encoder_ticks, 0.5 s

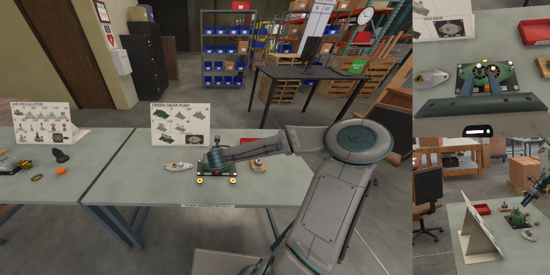R joints 41 42 85 133 -106 57 -77, 526 166 124, 70 5 -71, 10 -100 2, 31. Torso joints 484. Camera 10 159 649, 80 8 -60, 10 -99 0
2512,2527,3019,3556,839,2695,1172,31,484

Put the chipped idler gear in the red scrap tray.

2568,2540,3013,3577,802,2672,1168,31,483
